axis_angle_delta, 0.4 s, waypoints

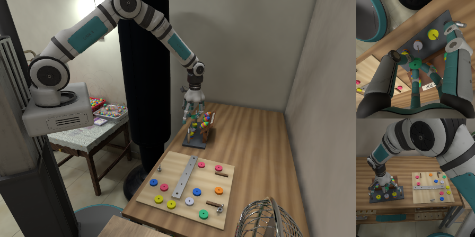R 656 20 131, 0 -1 -100, 76 -65 0, 24, tips 0 -19 145, 89 -29 145, 11 16 145, -12 17 145, -89 -29 145. Camera 169 -811 612, 38 80 -46, 90 -43 1

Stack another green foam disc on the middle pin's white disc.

position: 0.6 1.4 -0.2; rotation: 0.38 -0.08 0.92 1.1; gripper: 0.9; thumb: 0.0 0.4 -0.2; index: 0.0 0.0 0.0; middle: -0.2 -0.3 -0.1; ring: 0.2 -0.3 -0.2; little: 0.0 0.0 0.0
